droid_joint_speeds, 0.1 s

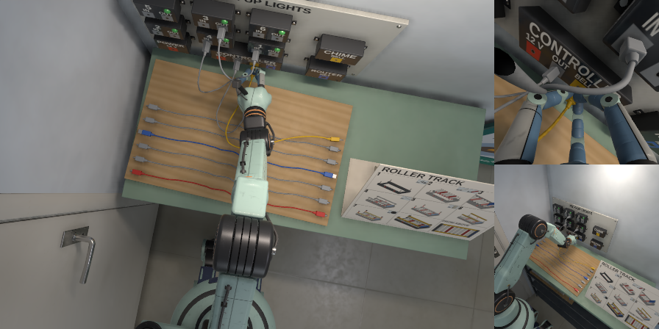R joints -1 35 103 -16 -30 96, 701 46 983, 88 15 -45, 20 -98 6, 4, tips 0 -13 146, 2 2 141, -11 9 146. Torso joints 270. Base. Camera 347 27 2015, 8 -1 -100, 17 -98 2

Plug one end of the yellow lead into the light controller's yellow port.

[-0.01, 0.02, -0.05, -0.01, 0.03, 0.01, 1.00, 0.000, 0.015, -0.010, -0.011, -0.006, -0.011, 0.015, -0.005, -0.015, 0.000, 0.000, 0.000, 0.00]
